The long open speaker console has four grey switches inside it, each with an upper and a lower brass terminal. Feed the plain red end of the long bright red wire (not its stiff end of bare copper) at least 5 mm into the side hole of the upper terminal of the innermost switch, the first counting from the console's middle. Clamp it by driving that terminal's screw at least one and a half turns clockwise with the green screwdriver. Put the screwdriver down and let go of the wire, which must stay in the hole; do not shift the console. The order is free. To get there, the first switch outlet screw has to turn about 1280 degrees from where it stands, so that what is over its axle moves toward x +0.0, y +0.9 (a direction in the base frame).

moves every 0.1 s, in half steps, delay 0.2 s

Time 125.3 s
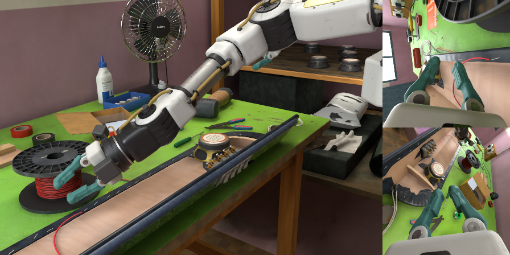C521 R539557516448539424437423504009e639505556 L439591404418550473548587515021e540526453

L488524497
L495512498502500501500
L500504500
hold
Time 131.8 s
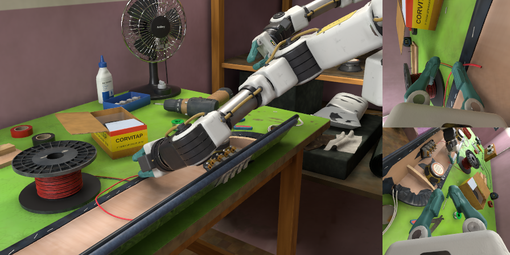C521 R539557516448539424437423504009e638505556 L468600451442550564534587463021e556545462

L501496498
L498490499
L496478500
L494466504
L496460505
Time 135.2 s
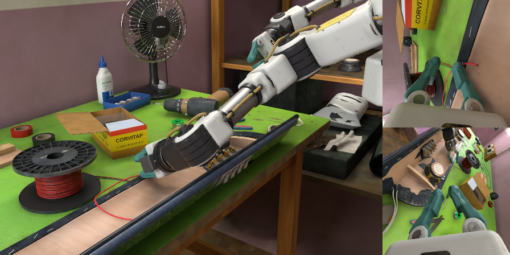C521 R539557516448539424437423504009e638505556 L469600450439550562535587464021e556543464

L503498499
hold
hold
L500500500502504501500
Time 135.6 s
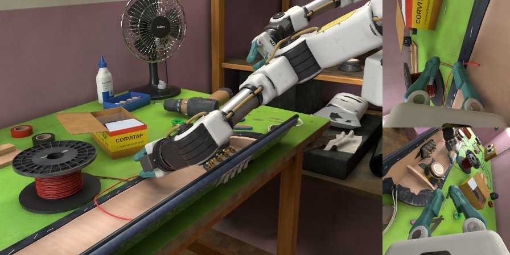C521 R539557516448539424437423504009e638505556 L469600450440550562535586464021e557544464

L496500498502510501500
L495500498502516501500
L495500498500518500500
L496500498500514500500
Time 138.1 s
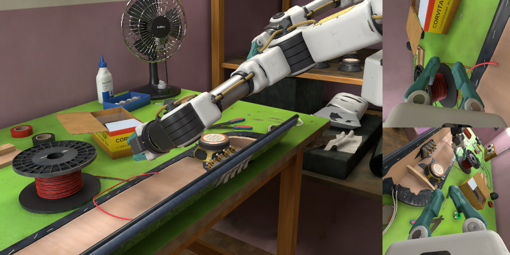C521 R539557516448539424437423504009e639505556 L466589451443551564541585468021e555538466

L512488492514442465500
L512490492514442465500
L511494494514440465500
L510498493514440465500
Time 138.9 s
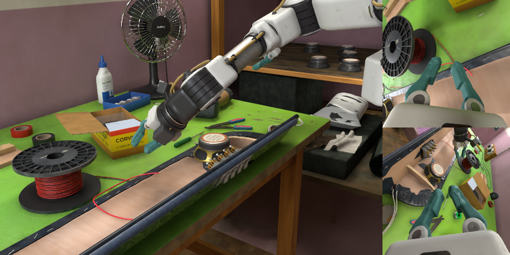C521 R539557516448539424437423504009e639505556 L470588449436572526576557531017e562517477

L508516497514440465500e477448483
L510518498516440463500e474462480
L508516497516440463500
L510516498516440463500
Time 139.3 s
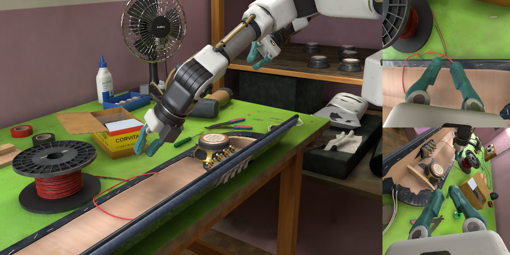C521 R539557516448539424437423504009e638505555 L471592449447584510568535564014e558508474

L510518498514440465500
L512518499514440465500
L512518497514442465500
L512514499514446469500
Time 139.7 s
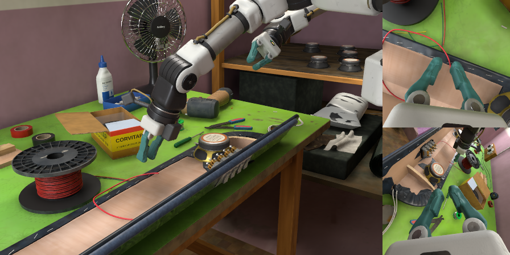C521 R539557516448539424437423504009e639505555 L472595449466594501543514589014e553507470

L508510497511458476500
L505506498507472484500
L504502500
hold
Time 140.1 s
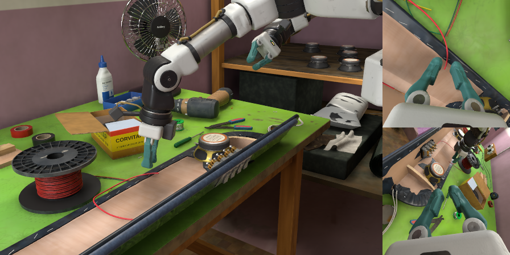C521 R539557516448539424437423504009e639505555 L473598449484599501515502599014e549511467

L502498501500500500500
hold
hold
hold
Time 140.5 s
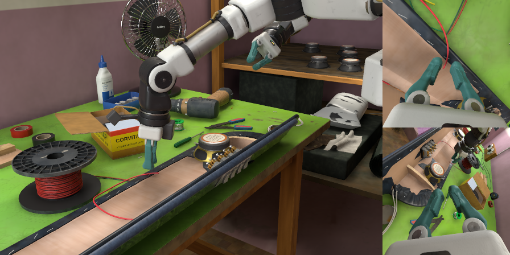C521 R539557516448539424437423504009e639505555 L474598449486599501511501599014e549511467

L501500503501512498500
L500502504500524496500
L499506508497538492500
L500508509495546491500
L500508511495550491500
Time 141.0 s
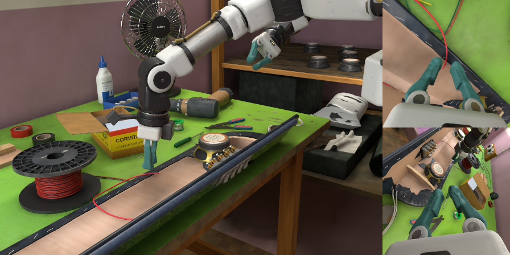C521 R539557516448539424437423504009e639505555 L473599450488599502520501598014e548512465

L500506511497550492500
L499510508497544492500
L501514507499536493500
L501516503500522496500
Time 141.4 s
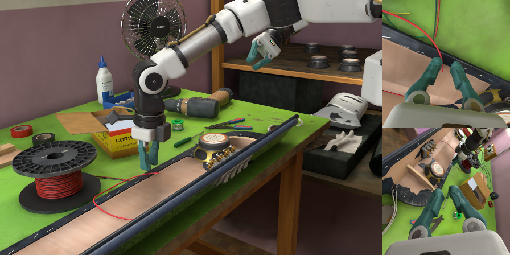C521 R539557516448539424437423504009e639505555 L473601452494600502550501586014e545515463

L502516501
hold
L503504499
hold
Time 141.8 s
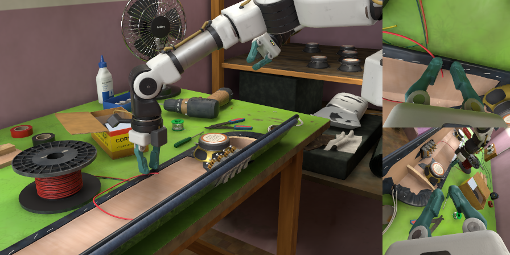C521 R539557516448539424437423504009e639505555 L473604453498600502562500579014e544517461

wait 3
L503500499
hold
L501500498
L498500495
L492500488
L488500484
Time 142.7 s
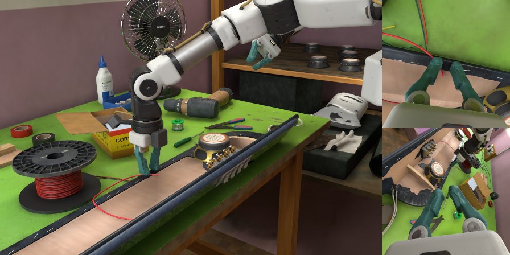C521 R539557516448539424437423504009e638505555 L473604453497600502562500579014e544517461

L487500481
L487500481
L488500482
hold
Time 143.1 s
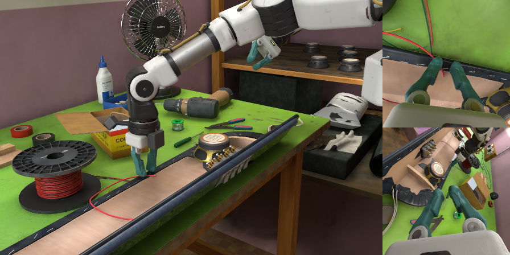C521 R539557516448539424437423504009e638505555 L470604450498600502561500579014e542518458

hold
hold
L502488496
L501478494499496502500
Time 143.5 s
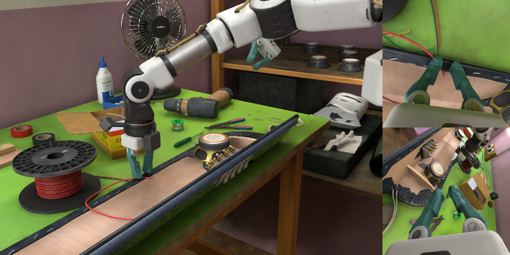C521 R539557516448539424437423504009e638505555 L469604449497600502561500579014e542519457

L502474490502482505500
L505478489503464508500
L506484487506450511500
L507490485506446511500
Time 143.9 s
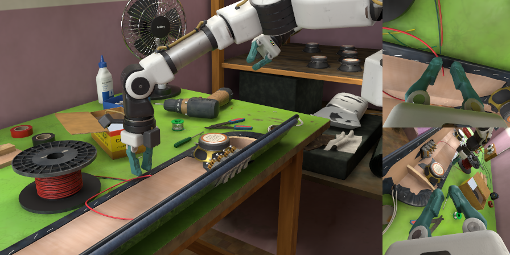C521 R539557516448539424437423504009e638505555 L469601447495600502556501583014e543515459

L505496485506452511500
L506498487503462508500
L503498493502478505500
hold
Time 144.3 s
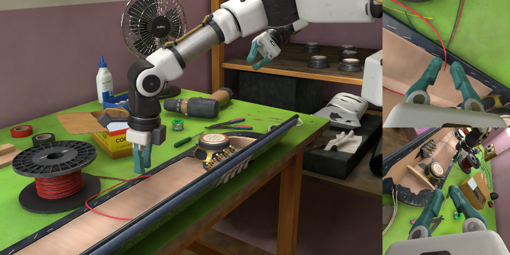C521 R539557516448539424437423504009e639505555 L470599445487599503526500596014e545513462

L501498498500498500500
L503498499
hold
hold
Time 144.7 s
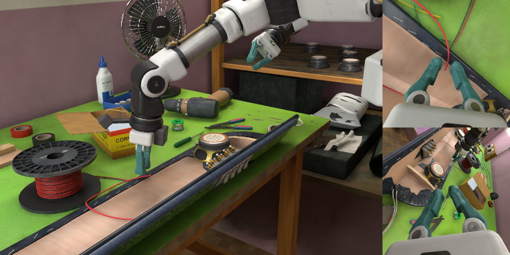C521 R539557516448539424437423504009e639505555 L470599445486599503519500598014e545513463

L499504502500490500500
L498512505500480500500
L498520505500480500500
L501522503500488500500
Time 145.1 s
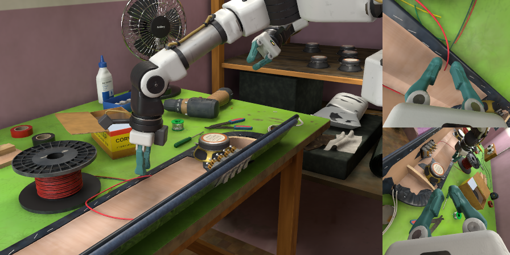C521 R539557516448539424437423504009e639505555 L470600445486599502514500599014e545514463

L502514501
hold
hold
hold
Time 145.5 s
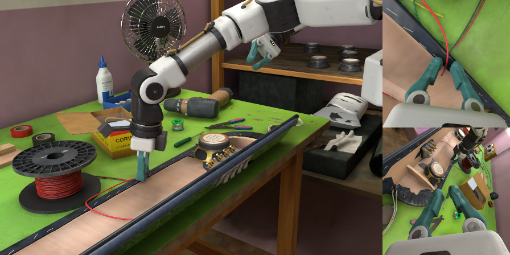C521 R539557516448539424437423504009e639505555 L470603446486599501508500600014e545516462

L503500499
L500502500
L500504500
L500504500
L503504499
L503498499
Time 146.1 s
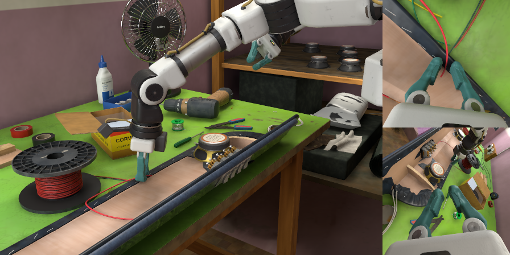C521 R539557516448539424437423504009e639505555 L469604446486599501508500600014e545517462

hold
hold
hold
hold
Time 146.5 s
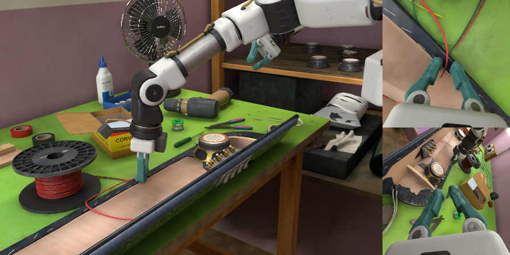C521 R539557516448539424437423504009e638505555 L469604446486599501508500600014e545517462

hold
L503500499500498500486
hold
L503502499
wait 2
L501498498
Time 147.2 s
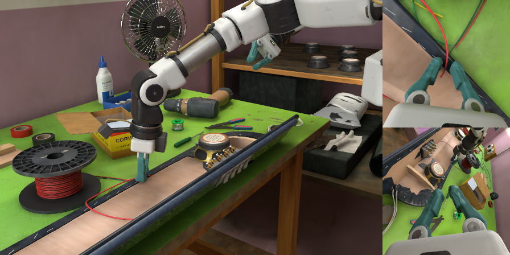C521 R539557516448539424437423504009e639505555 L469604446486599501508500600003e545517462

hold
L501496498
L503488499
L507478499
L509470500502500501500
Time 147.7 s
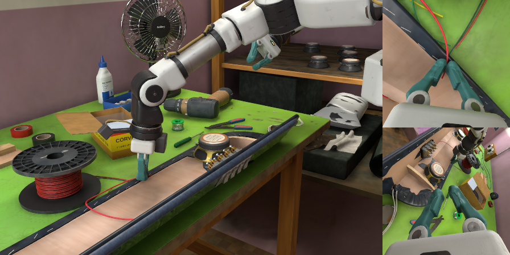C521 R539557516448539424437423504009e638505555 L469604446486599501507500600000e545517462

L510470498
L505480498
L503490499
hold
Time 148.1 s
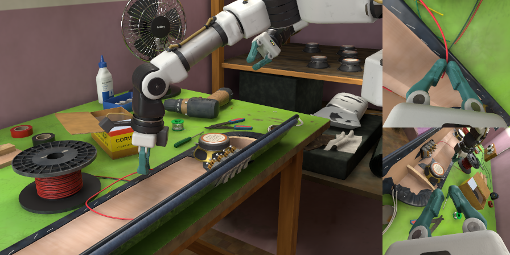C521 R539557516448539424437423504009e639505555 L471599446486599502507499600000e546513464

hold
L503498499
L504496495501498503500
L508494488502494510500
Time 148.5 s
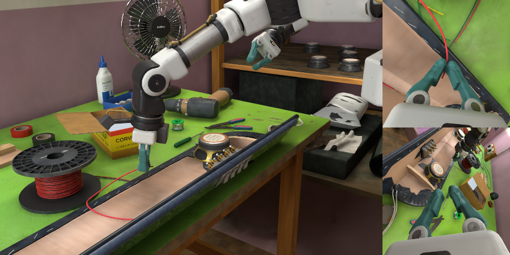C521 R539557516448539424437423504009e639505555 L471599446486599501507500600000e546513464

L513488480505488518500
L519484471509484524500
R498500495 L523482469511482529500
R488500484e487516499 L523482462510482531500
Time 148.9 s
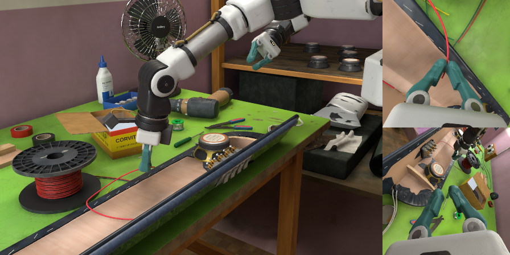C521 R539557516448539424437423504009e638505555 L472598443477597504501497600000e549508466

R471504467e469524495 L524482465510482531500
R449508447e448528488 L523480462510480531500
R435512429e433520479 L523480462510480531500
R429514420 L523482462510480531500
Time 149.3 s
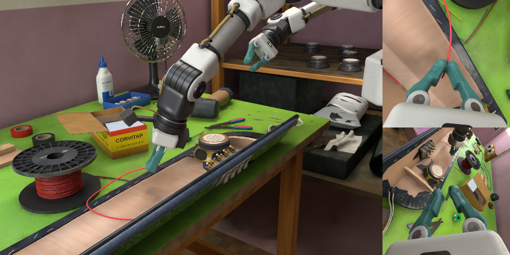C521 R534558511448539424437423503009e634508555 L477594436457590506491489599000e552501468

R426514421 L524484467506480525500
R424512420 L527488475502476516500
R424514420 L531498485497474503500
R425514418 L535504491494470493500
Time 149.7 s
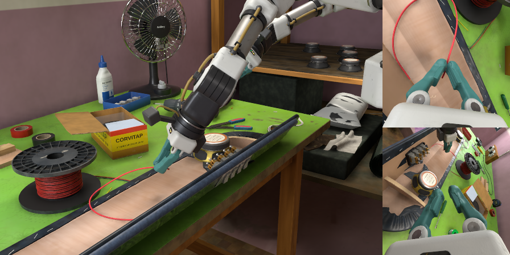C521 R520561496448539424436423503009e619512548 L481592430442582503480482596000e556501471

R426514421 L535508496491468485500
R430512422 L536508498490466483500
R434512427 L536508498490466483500
R444510433 L537510497490466483500
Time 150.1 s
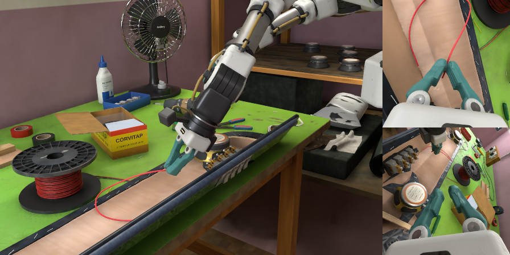C521 R505564481449539424436423503009e604517537 L488593429449585488459489591000e558494471

R453510439 L538512497490466483500
R459510444 L535506500491468485500
R462510448 L532498506499470488500
R465508451 L536496507506472487500
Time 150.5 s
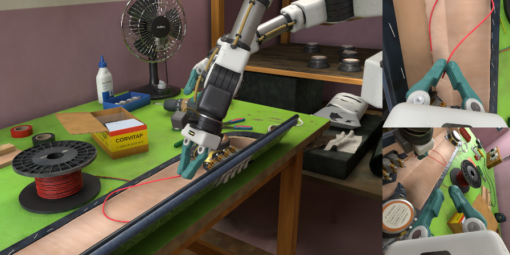C521 R495567469448540424436423503009e595521524 L494595428463589472440500580000e550481456

R470506458 L537496510511476490500
R480504471 L531498509512482492500
R489502484 L521498507509488495500
R496498494
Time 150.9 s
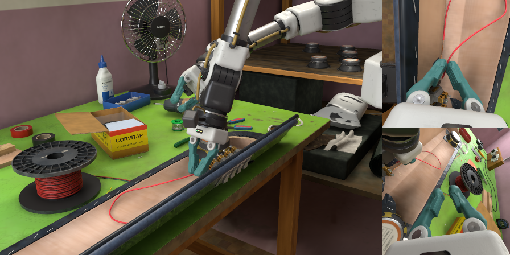C521 R489568461448540424436423503009e590524513 L500595430473592472428500569000e547475444

hold
hold
R504498500
hold
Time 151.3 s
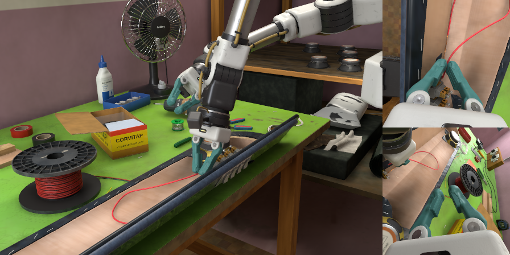C521 R488569460448539424436423503009e589524511 L501595430475593473426500568000e547475443

L505496504
L507494510
L509492515
L507492514
L505494509
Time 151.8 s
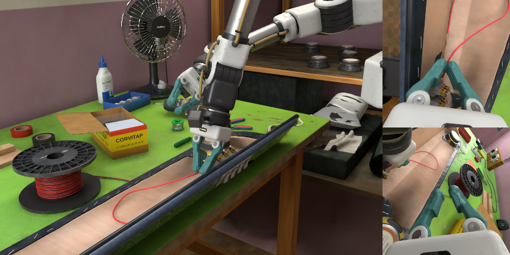C521 R488569460448539424436423503009e589524511 L502594432475593473426500568000e547474443

hold
hold
L505498502
L507496508
L510496511
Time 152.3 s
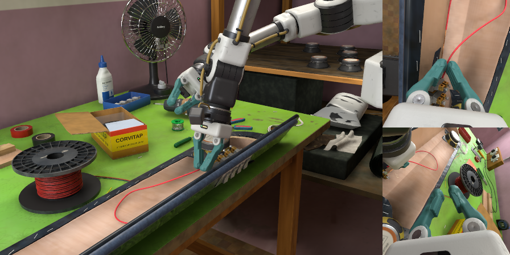C521 R488569460448539424436423503009e589524511 L502594433475593473426500568000e548474443

L508496510
hold
L504498502
hold
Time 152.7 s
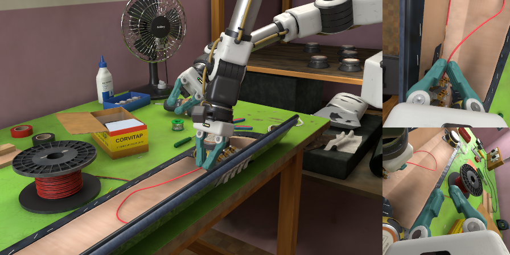C521 R488569460448539424436423504009e589524511 L503593435475593472426500568000e548474444

hold
L504498502
L505498502
L505498502
L505498502
L505498504
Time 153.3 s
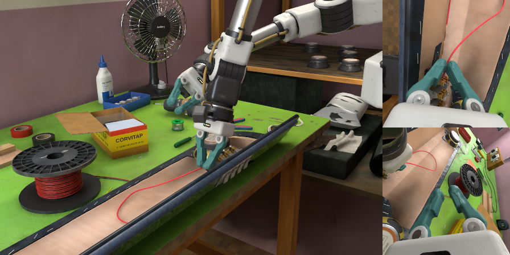C521 R488569460448539424436423503009e589524511 L504594435475593473426500568000e549474445

L506498505
L506498505
L507498503
L507498503
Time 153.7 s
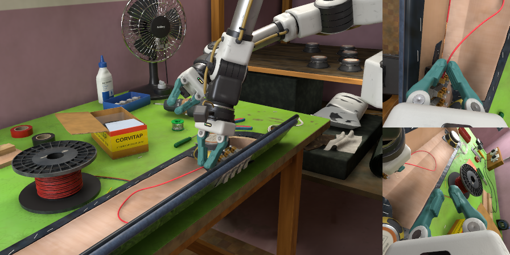C521 R488569460448539424436423503009e589524511 L504594436475593473426500568000e549474445

L505498504
L505498504e495500498
L505498504e495500498
L505498502e496500498
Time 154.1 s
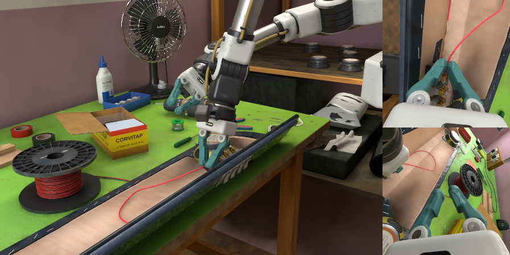C521 R488569460448539424436423503009e589524511 L505594437475593472426500568000e549473446

hold
hold
hold
hold
R510494511499502497500 L504498502500500500510
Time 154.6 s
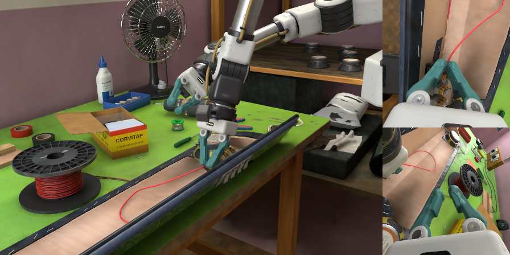C521 R488569460448539424436423503009e589524511 L505594437475593473426500568000e549473446

R522492525498506495500 L504498502500500500508
R540488553496512489500
R558486572494518484500 L502498501
R568482588493522482500 L501498503
R575482593494522480500
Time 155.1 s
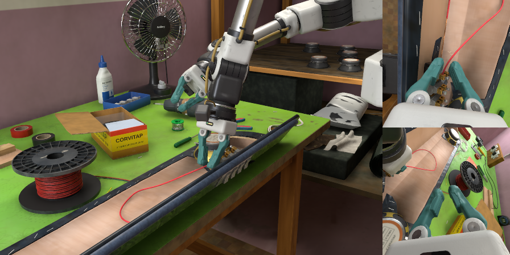C521 R492568466446541426433426508009e594519524 L505594437475593473426500568007e549473446

R574484594493524477500
R575486591492526474504 L502496501
R579490588490530469500 L502490501
R583494583489534466508 L504482502
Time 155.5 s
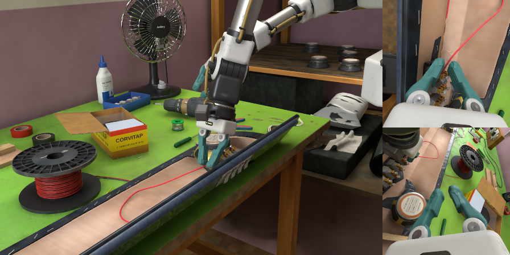C521 R505565483440545434426436523009e608509540 L505594437475593473426500568007e549473445

R587498580488538464500 L505472504
R589500579487542461512 L503464508500500500506
R588500579487542461500 L487460514
R588500579488542459504 L469460521502500501512
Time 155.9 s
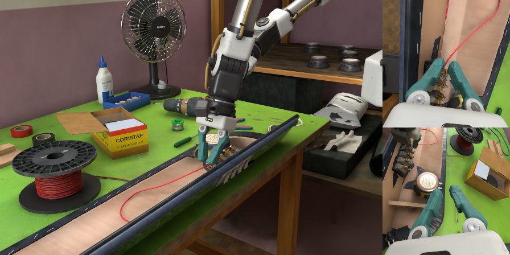C521 R521564499437554444423455545021e621495547 L505590438475593473426500568007e550470443

R589500579488542459500e551414483 L463464545507498499500
R588500577488542459504e545416474 L469472569515498496518
R586500576489540462500e538424469 L481482597524496491500
R581500569489538466500e530436467 L489488613529496489506
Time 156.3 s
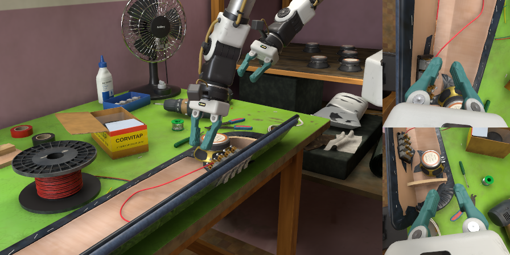C521 R540564516439567458432483571029e632480546 L499583446476594476426498567026e550468439

R561498554490528474500e519452471 L491492623532496488500
R541498536493520482500e509470480 L492496626531496490500
R519498517 L494512622525496489500
R508498506500504496500 L493528618516498488500
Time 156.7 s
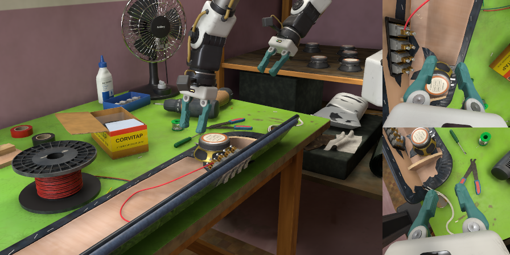C521 R552564527444575465446499584029e637471541 L497581468484598493424492564032e546472437

L493540613510498487500
R501498498 L494544611508498488500
L494548601505498489500
L496548592503500488500
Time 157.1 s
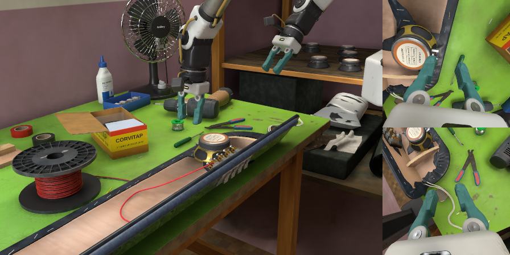C521 R553565528445576466448500585029e637469540 L495586488491600501422493562032e541486445

L496544568500500491500
L497534545496500494500
L499520522
L501508507
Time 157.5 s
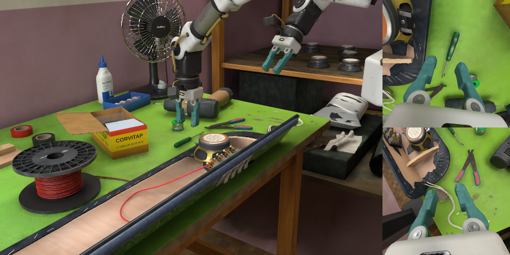C521 R553565528445576466448500585029e637469540 L494595504499600501421499561032e540503454

hold
hold
hold
hold
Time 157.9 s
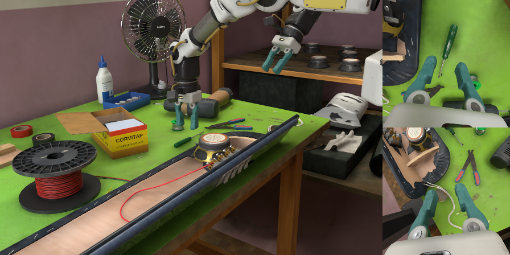C521 R553565527445576466448500585029e637469540 L494597505500600500421500561032e540505455

L501514498
L500530496
L500546496
L499548497
L501540498
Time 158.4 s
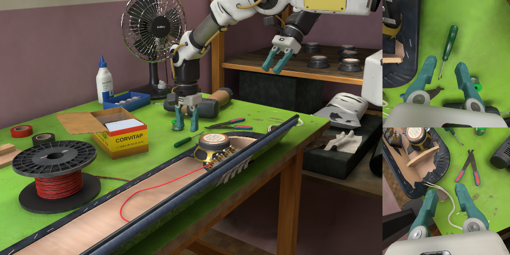C521 R553565527445576466448500585029e637470540 L493600505500600500421500561032e540510456

L501526498
L501512498
hold
hold
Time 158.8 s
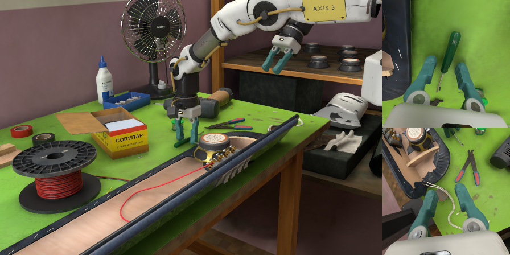C521 R553564527445576466448500585029e637469540 L493607505500600500421500561032e541515456

L501504498500500500468
hold
hold
hold
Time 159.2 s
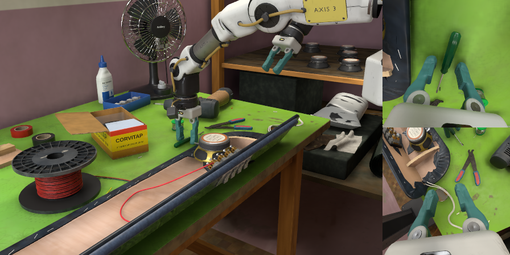C521 R553565527445576466448500585029e637470540 L493607505500600500421500561032e541516457

hold
L503502497
hold
hold
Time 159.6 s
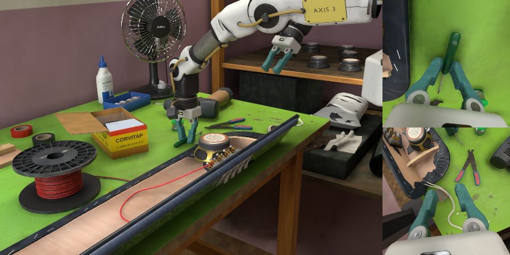C521 R553565527445576466448500585029e637470540 L493607505500600500421500561011e541516457

L503486497501500503500
L506464496504504506500e489452484
L507432494510510517500
L510412492516516529500
